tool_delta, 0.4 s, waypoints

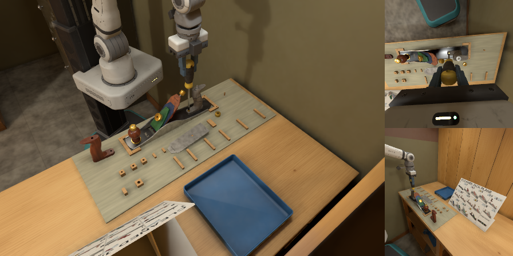R -9 484 670, -1 100 0, 80 0 60, 31. Camera 1510, 1 75 66, 100 -1 0

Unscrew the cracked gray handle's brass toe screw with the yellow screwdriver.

R495500501500499499491
